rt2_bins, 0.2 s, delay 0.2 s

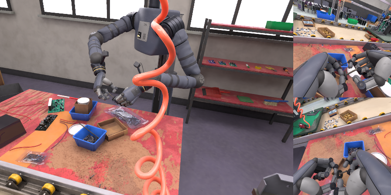R 446 288 936, -53 56 -64, 84 47 -28, 19, tips 17 24 106, 17 71 108, 6 44 74, -10 41 65, -22 40 58. L 441 299 919, 55 -57 -61, -72 -69 0, 0, tips 18 -38 106, 19 -51 108, 6 -45 64, -10 -42 58, -21 -41 52. Camera 733 1003 1330, -50 -73 -45, -84 53 8

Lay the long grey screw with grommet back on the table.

0 140 116 143 128 128 128 203 128 128 128 128 128 128 128 128 128 128 128 128 128 128 128 126 145 120 129 129 135 255 128 128 128 128 128 128 128 128 128 128 128 128 128 128 128
